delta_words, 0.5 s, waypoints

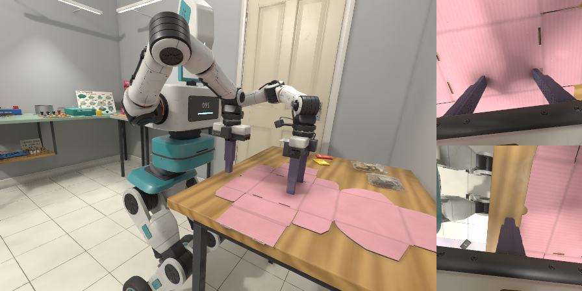R 52 259 710, 0 100 0, 83 0 -56, 0. L 274 275 637, 0 100 0, 56 0 83, 105. Base. Camera 1090, 1 24 97, 100 -5 0

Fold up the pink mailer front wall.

R right 18 down 20 near 12 tipaway 0 open 1 L left 1 down 12 away 1 tipleft 1 B500500500
